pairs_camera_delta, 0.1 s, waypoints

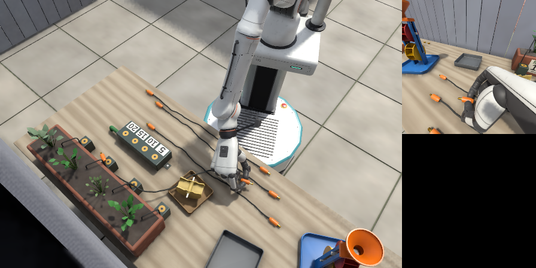R 163 184 1151, 46 68 58, -45 74 -51, 1, tips 24 48 155, 26 79 157, 9 63 90, -14 59 81, -31 59 73. Base. Camera 1086, 1 -55 -83

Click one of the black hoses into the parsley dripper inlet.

position x=-36 y=-55 z=-21 rotation rx=+0.1 ry=-0.4 rz=-0.9 grip=-1 thumb thumb_x=+0 thumb_y=+8 thumb_z=-3 index index_x=+1 index_y=-8 index_z=-4 middle middle_x=+0 middle_y=+1 middle_z=+0 ring ring_x=-1 ring_y=+2 ring_z=-1 little little_x=+1 little_y=+0 little_z=+0 | base forward=+0 left=+0 turn_left=+0.0
